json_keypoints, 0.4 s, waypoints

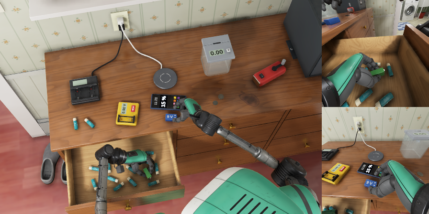R 566 34 902, 18 59 -79, 96 -27 1, 24, tips 15 20 124, 15 74 125, 6 43 74, -10 40 66, -21 39 60. L 407 190 718, -45 -23 -86, -35 93 -7, 12, tips 16 -33 123, 23 -60 125, 6 -60 125, -10 -43 56, -22 -42 51. Camera -88 194 2327, 44 -7 -90, -20 -98 -2
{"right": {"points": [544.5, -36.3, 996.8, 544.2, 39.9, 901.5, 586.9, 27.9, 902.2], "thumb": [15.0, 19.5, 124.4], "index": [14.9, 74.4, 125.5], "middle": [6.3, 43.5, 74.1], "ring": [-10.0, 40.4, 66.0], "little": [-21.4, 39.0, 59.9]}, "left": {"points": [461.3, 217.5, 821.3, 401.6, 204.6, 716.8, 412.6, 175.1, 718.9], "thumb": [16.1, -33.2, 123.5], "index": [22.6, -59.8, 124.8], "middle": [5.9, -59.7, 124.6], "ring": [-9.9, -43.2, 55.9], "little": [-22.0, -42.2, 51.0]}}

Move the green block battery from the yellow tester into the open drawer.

{"right": {"points": [544.3, -36.3, 990.7, 543.8, 40.0, 895.4, 586.7, 27.9, 896.0], "thumb": [15.1, 18.8, 124.8], "index": [15.4, 74.7, 125.8], "middle": [6.2, 43.6, 73.6], "ring": [-10.0, 40.5, 66.1], "little": [-21.2, 38.9, 59.4]}, "left": {"points": [460.6, 217.0, 816.8, 402.7, 198.8, 712.7, 409.8, 180.2, 714.0], "thumb": [16.3, -40.6, 121.0], "index": [22.1, -55.3, 123.2], "middle": [6.0, -56.1, 122.9], "ring": [-10.0, -43.4, 55.7], "little": [-21.6, -42.3, 51.1]}}
